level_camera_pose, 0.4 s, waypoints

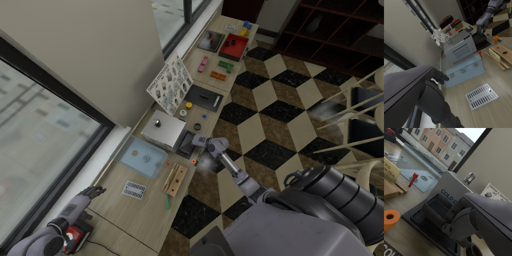R 16 869 243, -24 96 11, -91 -27 33, 0, tips 15 42 123, 21 53 125, 5 52 125, -12 43 56, -28 40 51. L -451 694 -89, 0 100 0, -18 0 -98, 96, tips 15 12 123, 26 -105 124, 5 -106 125, -16 -106 122, -40 -102 103. Base. Camera 942, 0 92 39, 100 0 0
R504717311476596511409473533000t500500500i500500500m500500500r500500500l500500500 L387674228500600500482500402096t500500500i500500500m500500500r500500500l500500500 B500500500

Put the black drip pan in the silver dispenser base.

R504722311476596511409473533000t508541474i498472484m500477485l500499501
